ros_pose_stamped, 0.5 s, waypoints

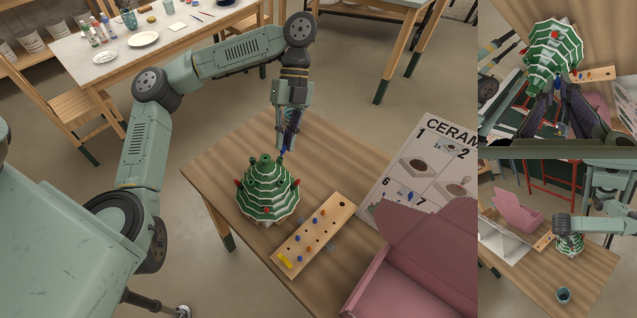R 597 -161 192, -55 -13 -82, 61 -73 -30, 11. Base. Camera 217 -320 650, 49 40 -78, 51 -85 -11
pose: {position: {x: 0.5973, y: -0.1605, z: 0.1922}, orientation: {x: -0.883, y: -0.363, z: 0.294, w: 0.048}}
gripper: {position: 0.0107}
base: {forward: 0.0000, left: 0.0000, turn_left: 0.000}

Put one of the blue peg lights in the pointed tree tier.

pose: {position: {x: 0.5923, y: -0.1583, z: 0.1765}, orientation: {x: -0.883, y: -0.363, z: 0.294, w: 0.048}}
gripper: {position: 0.0082}
base: {forward: -0.0001, left: 0.0000, turn_left: 0.000}
